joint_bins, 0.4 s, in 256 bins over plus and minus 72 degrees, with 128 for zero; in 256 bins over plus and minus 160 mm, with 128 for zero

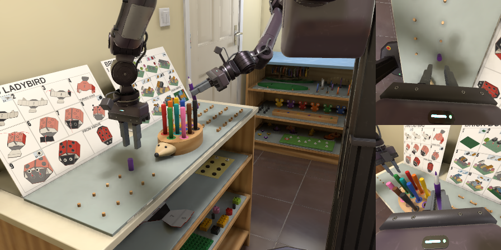R joints 55 72 -117 129 37 -27 -127, 437 -146 161, 80 40 -44, 45 -89 0, 13. L joints 97 26 -128 83 -56 10 46, 528 177 91, 0 0 -100, 98 -20 0, 30. Torso joints 810. Base. Camera 108 921 468, 30 -88 -36, -95 -30 -3

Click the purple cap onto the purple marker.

128 127 128 127 128 128 128 0 122 130 133 123 126 125 121 69 130 128 128 128
